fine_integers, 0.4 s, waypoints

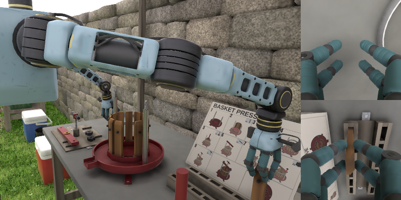R 560 -481 158, 0 0 -100, -100 0 0, 8, tips 19 -13 131, 19 11 131, -19 12 131, -19 -12 131. L 553 471 64, 25 7 -97, 93 25 26, 26, tips 19 21 131, 19 -21 131, -19 -21 131, -19 21 131. Base. Camera -33 -768 493, 56 80 -22, 82 -57 3
55990,-48134,15791,-22218,22170,-8,780,1869,-1294,13080,1857,1106,13102,-1857,1180,13096,-1857,-1208,13120,55271,47089,6417,18081,23563,3107,2568,1857,2086,13082,1857,-2102,13128,-1857,-2102,13128,-1857,2111,13125,0,0,0

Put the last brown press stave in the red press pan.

55923,-48143,19740,-22222,22168,-8,0,1866,-1138,13071,1857,689,12946,-1857,642,12875,-1857,-657,12898,55271,47088,6429,18078,23563,3103,2576,1857,2020,13050,1857,-2107,13158,-1857,-2107,13158,-1857,2116,13154,1,4,-1
